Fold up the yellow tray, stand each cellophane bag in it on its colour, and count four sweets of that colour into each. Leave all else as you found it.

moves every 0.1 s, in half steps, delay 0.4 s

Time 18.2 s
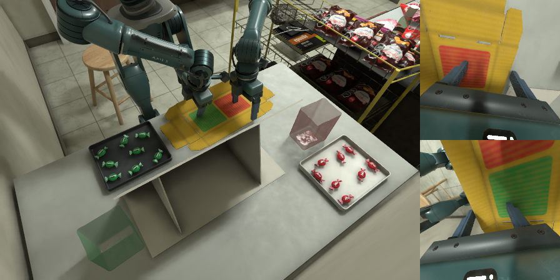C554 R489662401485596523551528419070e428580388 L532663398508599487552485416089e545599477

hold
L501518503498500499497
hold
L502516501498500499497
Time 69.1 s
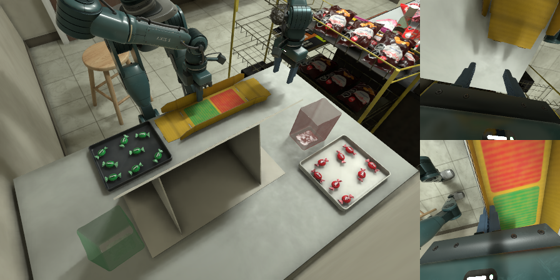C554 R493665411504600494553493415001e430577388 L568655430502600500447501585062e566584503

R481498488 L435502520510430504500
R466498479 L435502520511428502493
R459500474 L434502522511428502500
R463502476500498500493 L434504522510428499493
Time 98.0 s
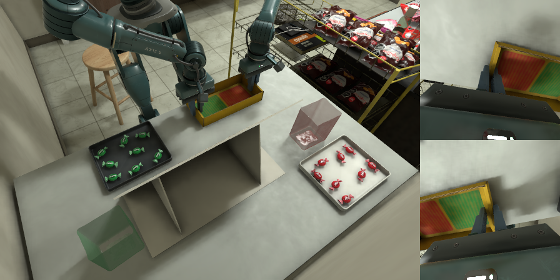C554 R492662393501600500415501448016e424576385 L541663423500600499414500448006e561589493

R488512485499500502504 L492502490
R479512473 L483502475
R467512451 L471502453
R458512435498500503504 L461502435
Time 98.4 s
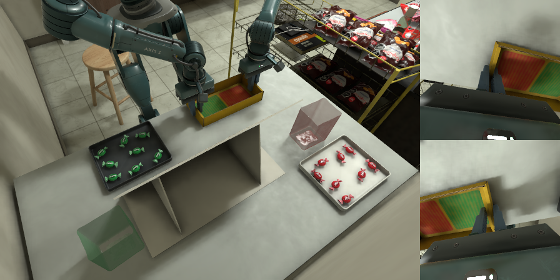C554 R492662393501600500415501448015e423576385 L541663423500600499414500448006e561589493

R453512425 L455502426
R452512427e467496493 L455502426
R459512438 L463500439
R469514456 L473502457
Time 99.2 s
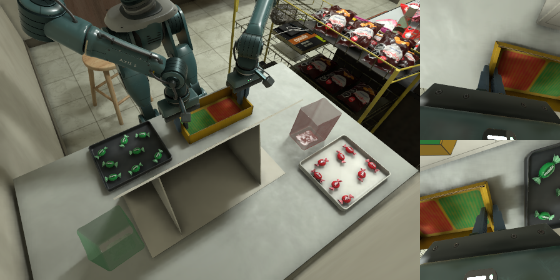C554 R480662374501600501415502447013e411575383 L529663404500600501415500448006e547590473

R493534496 L498528496
R493524496500500504510 L498516496501500503510
R493522496500500504504 L496512495
hold
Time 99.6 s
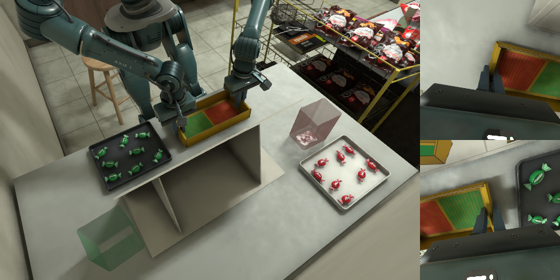C554 R479662372502600500415501448013e412575383 L528663402501600500415501448006e545591472

R499498502500500500500 L499498502
R499494502 L501496503
R499476497 L502476501
R499454497 L500454500
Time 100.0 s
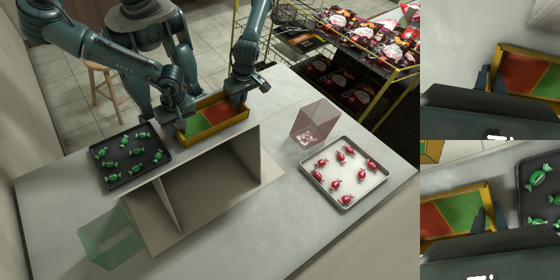C554 R478665371500600500415500448018e411577383 L528665401500600500415500448016e545591472

R500442500 L500442500
R501448503e493468496 L502450501
R501468498 L501468498
R500488500500500500493 L500488500502500501493
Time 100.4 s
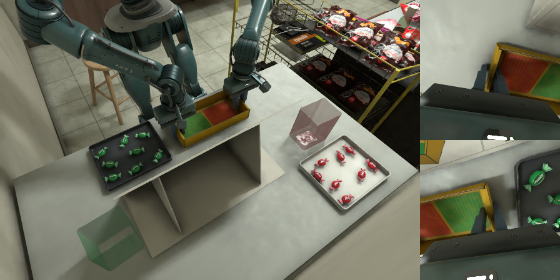C554 R478661371500600500415500448017e410574382 L528662402500600500415500448016e547589473

L500500500
R500504500 L500504500500500500496
R500518500 L500516500
R500530500500500500495 L500528500500500500497
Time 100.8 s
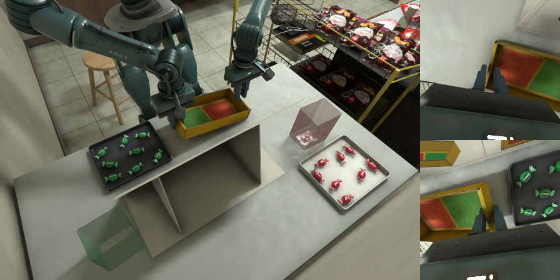C554 R478652372500600500415500448017e409570382 L528653402500600500415500448016e549586473

R500534500499500502495 L500534500
R500532500 L500538500
R504524500500500500496 L502540501
R506510502 L503538502
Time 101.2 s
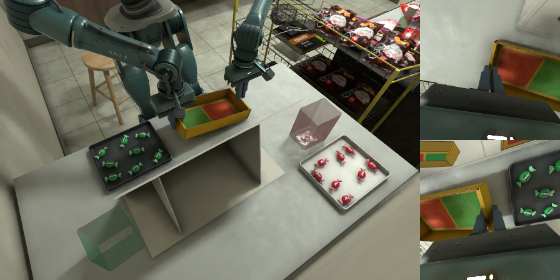C554 R478654372500600500415500448013e409571382 L528655402500600500415500448001e548587473

R508488503 L504526505
R508470503503498499497 L501510506
R507458500 L500492504
R504452500503500495504 L500478504
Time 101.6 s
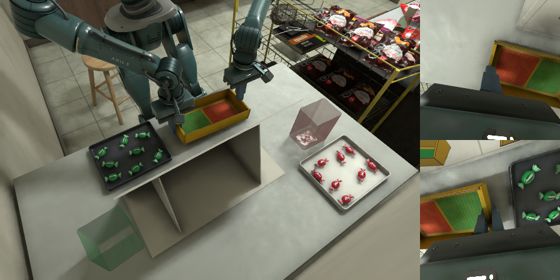C554 R477659371499600499414499448009e410574382 L527655401500600499415499448000e547587473

R505466503 L501480503
R503482502 L499494502
R504494500507500493504e494496498
hold
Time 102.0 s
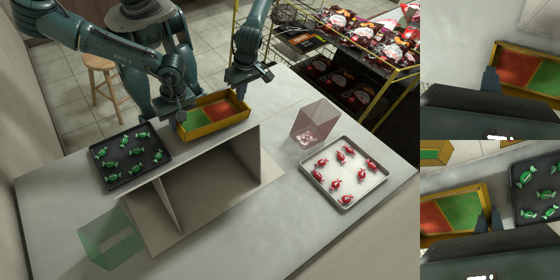C554 R478654371496600498415495448009e410570382 L528653401500600500415500448000e549586473

R503498502504500493500
hold
R502498501
hold
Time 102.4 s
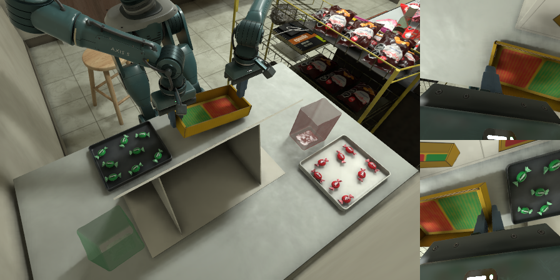C554 R478651371497600499415496448010e410569382 L528651402500600500415500448000e549585473

hold
R502514501
R502532501
R501546503
R501546503503500495504
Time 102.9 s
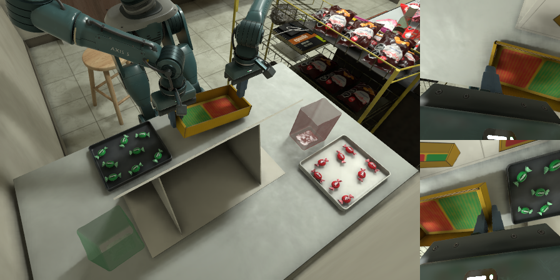C554 R478651371497600498415496448010e410569382 L528651402500600500415500448000e549585473

R499540502502500497504
R500532500501500498504
R500526500
R500526500500500500504
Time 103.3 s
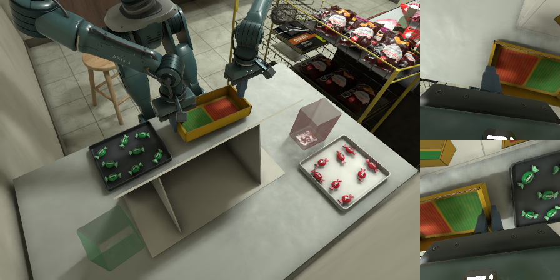C554 R478659372499600500415499448007e411573382 L528651402500600500415500448000e549585473

R498524499
R498522499
R498528499
R498530499e506508502
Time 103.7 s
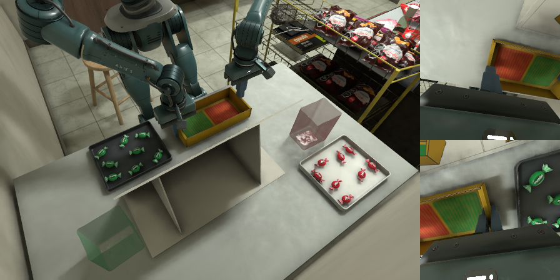C554 R478665372500600500415500448006e412577383 L528652402500600500415500448000e549585473

hold
hold
hold
hold
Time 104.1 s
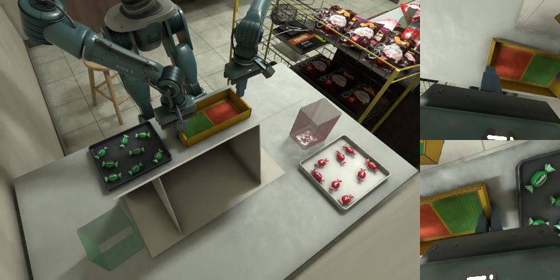C554 R478665372500600500415501448006e412577383 L527651402500600500415500448000e549585473

R498518499
R498506499499500502514
R498502499
R498500499
hold
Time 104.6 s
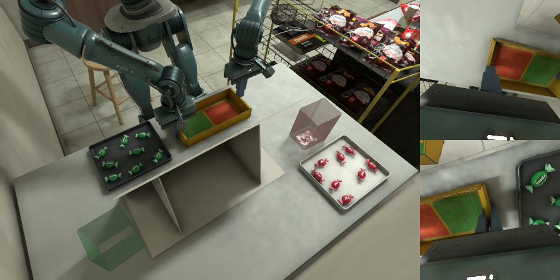C554 R478665372500600500415500448006e412577383 L527651402500600500415500448000e549585473

hold
hold
hold
hold
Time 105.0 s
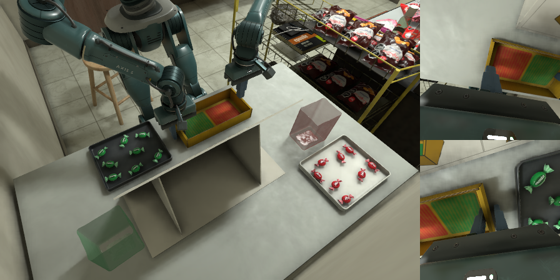C554 R478665372500600500415500448020e412576383 L528651402500600500415500448000e549585473

hold
R499500502
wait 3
R503490502
R507478504
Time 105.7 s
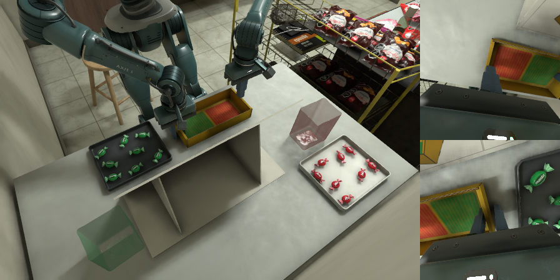C554 R478665372500600500415500448020e412576383 L528652402500600500415500448000e549585473

R507462504
R502452501
R500452500
R500460500
R500478500
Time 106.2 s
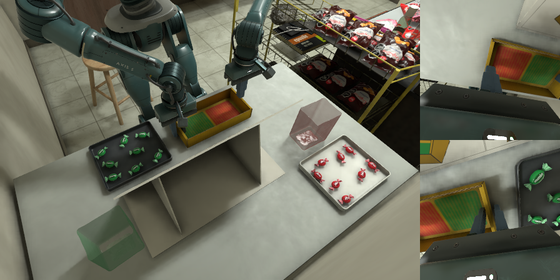C554 R479660372500600500415500448020e411574382 L528652402500600500415500448000e549585473

R500492500
R500500500
R500500500500500500493e500494500
Re500494500
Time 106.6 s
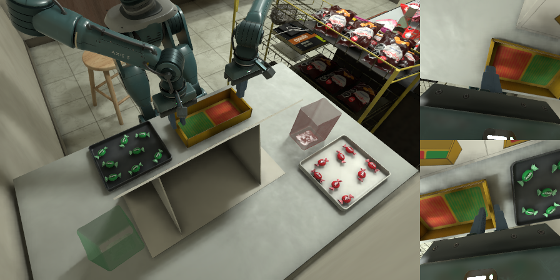C554 R479652372500600500415500448020e409570382 L528652402500600500415500448000e549585473

hold
R500500500500500500495
hold
R500500500500500500497
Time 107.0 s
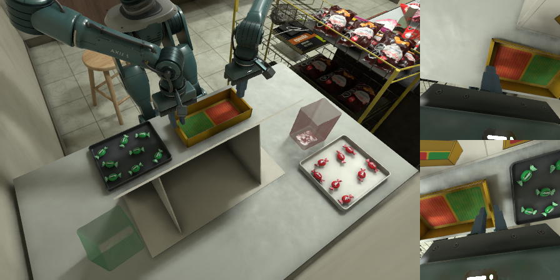C554 R479652372500600500415500448013e410570382 L528652402500600500415500448000e549585473

hold
hold
R500502500
R500508500
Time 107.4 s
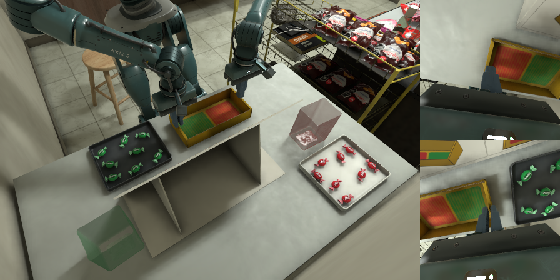C554 R479652372500600500415500448000e410570382 L528652402500600500415500448000e549585473

R500514500
R500524500
R500528500
R498532499
R498542499
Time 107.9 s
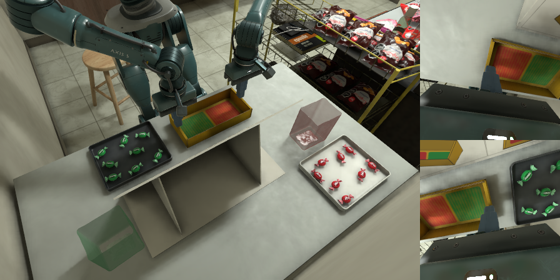C554 R479653372500600500415500448000e410570382 L528652402500600500415500448000e549585473

R498544499
R497540498
R497528498
R497510498
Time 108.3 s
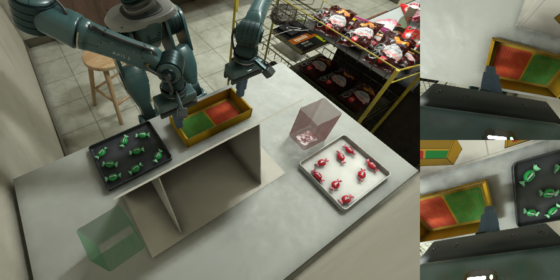C554 R479654373500600499415500448000e411572382 L527651402500600500415500448000e549585473

R498492499e491488499
R498478499e497480498
R500476500
hold
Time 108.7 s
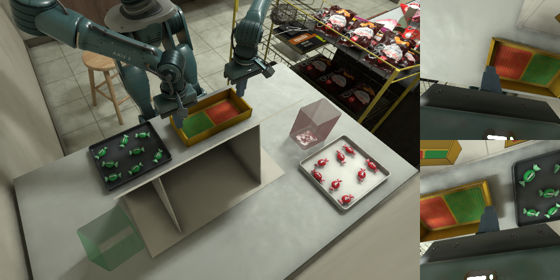C554 R479654373500600500415500448000e410572382 L528652402500600500415500448000e549586473

hold
hold
R487480520 L507482533
R473462539 L512462567
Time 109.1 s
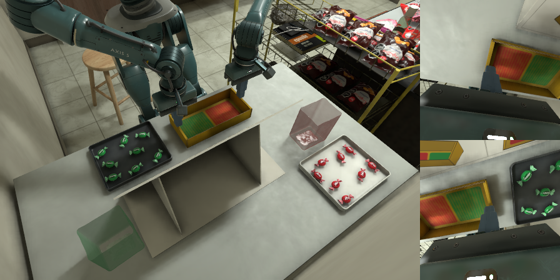C554 R479651373500600500415500448000e410569382 L528651402500600500415500448000e549585473

R466450550 L516450586
R468454546 L513454580
R479472529 L508472550
hold
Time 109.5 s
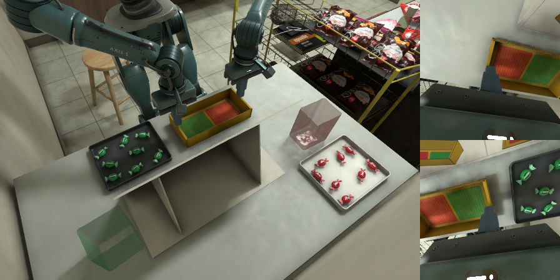C554 R477649375500600500415500448000e406566381 L529649406500600500415500448000e554584479

L501500503
L500500500
hold
hold
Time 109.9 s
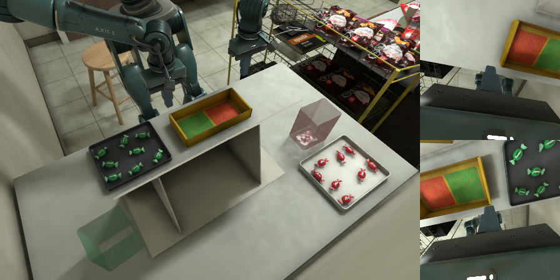C554 R472641383500600499415500448000e400563381 L531642419500600499415499448000e561581488

L500500500
L499500502
hold
hold
L500500500
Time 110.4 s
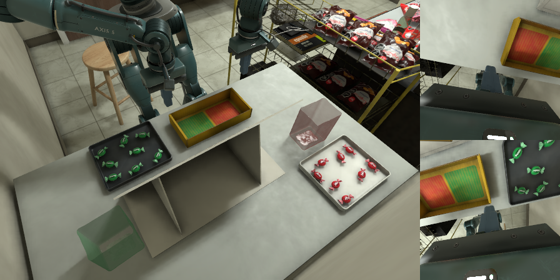C554 R472641383500600500415500448000e400563381 L531641419500600500415500448000e561581488

hold
B504499500
B514495500
B529490500
B543485501
B552481501
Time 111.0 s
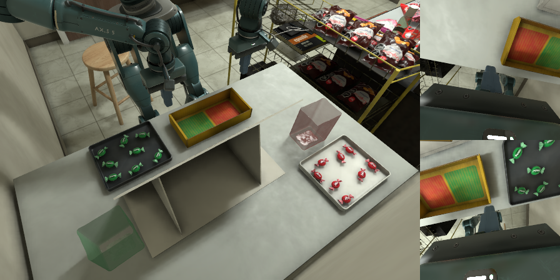C554 R472641382500600500415500448000e401563381 L531641419500600500415500448000e561581488

B555480501
B552481501
B545484501
B532489500
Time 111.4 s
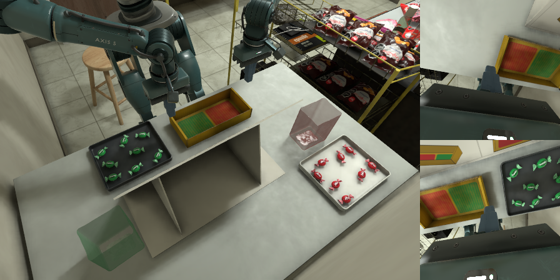C554 R477641366500600500415500447000e405563365 L535641403500600500415500448000e566581472

B517494500
hold
hold
hold
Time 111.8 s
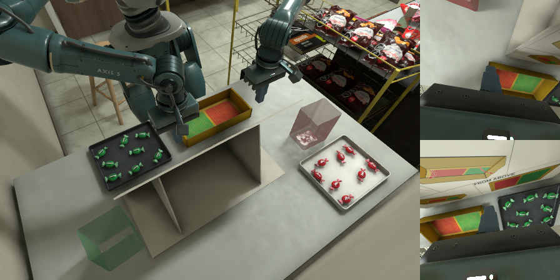C554 R482641346500600500415500447000e411563345 L541642383500600500415500447000e571581453

hold
hold
hold
R497498498500500500536 L504498500500500500536
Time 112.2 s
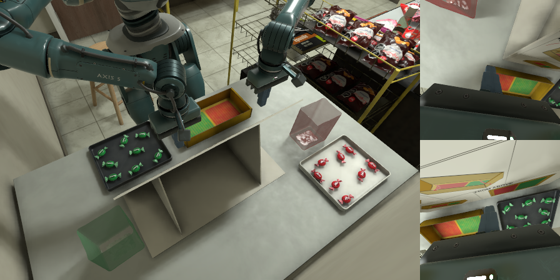C554 R482641346500600500415500447000e411563344 L541641383500600500415500448000e571581452

R476490482 L524490496
R449478461 L550478492500502500500
R422464441 L580464487
R406456428 L601454483500502500500
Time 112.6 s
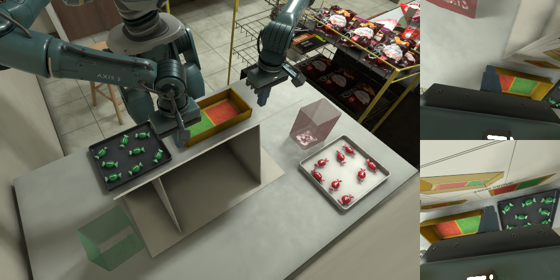C554 R482641346500600500415500447004e411563344 L541641383500600500415500448004e571581452

R397454423e409478520 L609450481500504500500
R396452422 L611452483
R397452420 L613460482500504500500
R401454418 L613470482
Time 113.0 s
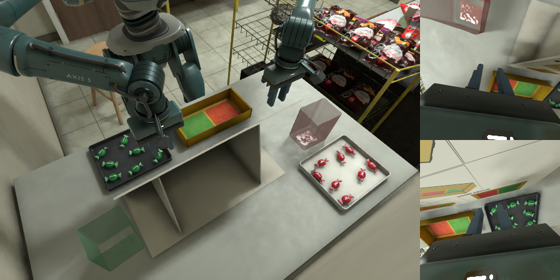C554 R468634334500600500415500447036e396561345 L556635380500600500414500449036e573577453

R410460407 L595482485
R424464395e490490505 L571492488499502497500
R450474381 L540498492
R476484373
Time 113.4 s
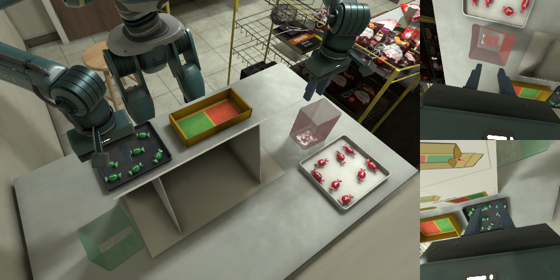C554 R446624318500600500415500447036e380559351 L580626376499600500413499451036e573572451

R497496389
R506500412 L500502500
R508500450
R506500483
